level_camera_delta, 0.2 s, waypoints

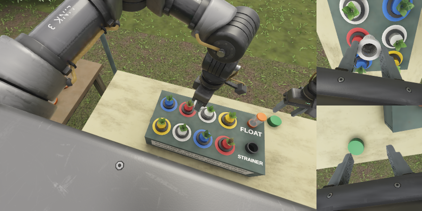R 531 568 287, 0 100 -1, -97 0 26, 62. L 156 484 279, 0 100 0, -57 0 -82, 39. Base. Camera 724, 0 87 49, 100 0 0

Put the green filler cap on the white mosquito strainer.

R533546510501485500500 L500500500500500500497 B500500500
